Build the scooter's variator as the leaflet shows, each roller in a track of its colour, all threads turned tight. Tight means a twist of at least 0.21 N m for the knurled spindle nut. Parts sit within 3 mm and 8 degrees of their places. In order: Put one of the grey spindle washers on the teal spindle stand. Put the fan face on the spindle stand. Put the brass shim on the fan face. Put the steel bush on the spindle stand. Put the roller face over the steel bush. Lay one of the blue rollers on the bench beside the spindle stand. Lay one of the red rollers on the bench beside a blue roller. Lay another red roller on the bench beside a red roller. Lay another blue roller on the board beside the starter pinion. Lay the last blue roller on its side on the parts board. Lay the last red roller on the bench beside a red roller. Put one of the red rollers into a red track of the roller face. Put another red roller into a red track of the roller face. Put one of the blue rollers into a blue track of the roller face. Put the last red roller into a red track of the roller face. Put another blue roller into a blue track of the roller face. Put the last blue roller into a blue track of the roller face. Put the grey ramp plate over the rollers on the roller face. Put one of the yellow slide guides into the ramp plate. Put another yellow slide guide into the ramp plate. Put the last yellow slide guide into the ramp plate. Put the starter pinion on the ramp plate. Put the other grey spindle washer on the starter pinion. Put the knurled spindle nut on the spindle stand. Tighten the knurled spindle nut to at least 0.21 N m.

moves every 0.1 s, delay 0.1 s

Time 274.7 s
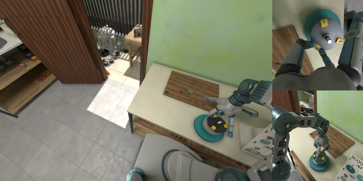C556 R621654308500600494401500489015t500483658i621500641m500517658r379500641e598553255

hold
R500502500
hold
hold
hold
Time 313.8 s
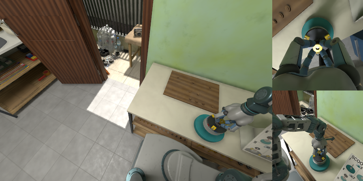C556 R623648297500600500474500404025t500478657i521500658m500522657r478500657e594549240

hold
Rt500506498i488500495m501489495r511500496
Rt500502499i496500498m500496498r504500498
Rt500499500i501500500m500501500r499500500
Rt500497500i503500500m500503500r497500500
Rt500496500i504500500m500504500r496500500
R500501500m500503500
Ri504500500m500501500
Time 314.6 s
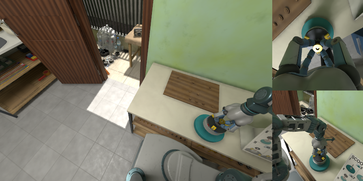C556 R623648297500600500474500404034t500474657i526500658m500527657r473500657e594549240

Rt500499500m500501500
R500500500500496500500r499500500
R500499500500476500500t500499501
R500498500500453500500
R500498500500441500500t500499500m500501501
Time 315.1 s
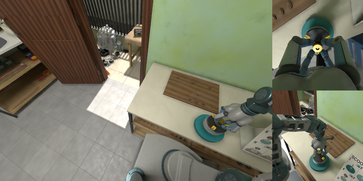C556 R623648297500600500508500400036t500472658i528500658m500527657r472500657e594549240

R500499500500439500500
R500500500500439500500
R500500500500438500500
R500500500500438500500
R500500500500439500500
